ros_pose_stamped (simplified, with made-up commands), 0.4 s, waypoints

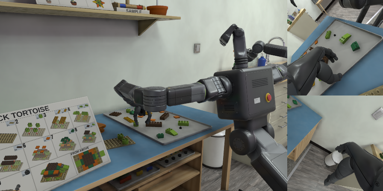R 320 -387 1003, 0 0 -100, 100 0 0, 96, tips 15 -12 123, 21 106 124, 4 106 125, -13 107 122, -28 104 102. L 366 424 807, -1 1 -100, 16 99 0, 44, tips 15 -17 124, 24 -76 126, 6 -76 125, -10 -41 66, -22 -40 59. Base. Camera -657 1149 1254, 79 -57 -23, -58 -81 0
right_pose: {position: {x: 0.3199, y: -0.3871, z: 1.0032}, orientation: {x: -0.707, y: -0.707, z: 0.000, w: 0.000}}
right_gripper: {position: 0.0960}
right_thumb: {thumb_x: 0.0149, thumb_y: -0.0120, thumb_z: 0.1231}
right_index: {index_x: 0.0211, index_y: 0.1056, index_z: 0.1242}
right_middle: {middle_x: 0.0039, middle_y: 0.1063, middle_z: 0.1253}
right_ring: {ring_x: -0.0125, ring_y: 0.1067, ring_z: 0.1216}
right_little: {little_x: -0.0282, little_y: 0.1043, little_z: 0.1022}
left_pose: {position: {x: 0.3659, y: 0.4235, z: 0.8067}, orientation: {x: -0.081, y: -0.997, z: -0.003, w: 0.003}}
left_gripper: {position: 0.0442}
left_thumb: {thumb_x: 0.0150, thumb_y: -0.0170, thumb_z: 0.1243}
left_index: {index_x: 0.0238, index_y: -0.0763, index_z: 0.1255}
left_middle: {middle_x: 0.0064, middle_y: -0.0761, middle_z: 0.1252}
left_ring: {ring_x: -0.0097, ring_y: -0.0407, ring_z: 0.0659}
left_little: {little_x: -0.0218, little_y: -0.0396, little_z: 0.0590}
base: {forward: 0.0000, left: 0.0000, turn_left: 0.000}

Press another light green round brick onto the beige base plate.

right_pose: {position: {x: 0.3210, y: -0.3873, z: 1.0028}, orientation: {x: -0.707, y: -0.707, z: 0.000, w: 0.000}}
left_pose: {position: {x: 0.4790, y: 0.3884, z: 0.7949}, orientation: {x: 0.092, y: -0.996, z: -0.002, w: 0.001}}
left_gripper: {position: 0.0451}
left_thumb: {thumb_x: 0.0150, thumb_y: -0.0166, thumb_z: 0.1243}
left_index: {index_x: 0.0238, index_y: -0.0764, index_z: 0.1255}
left_middle: {middle_x: 0.0064, middle_y: -0.0761, middle_z: 0.1256}
left_ring: {ring_x: -0.0098, ring_y: -0.0407, ring_z: 0.0653}
left_little: {little_x: -0.0216, little_y: -0.0396, little_z: 0.0592}
base: {forward: 0.0000, left: 0.0002, turn_left: 0.000}
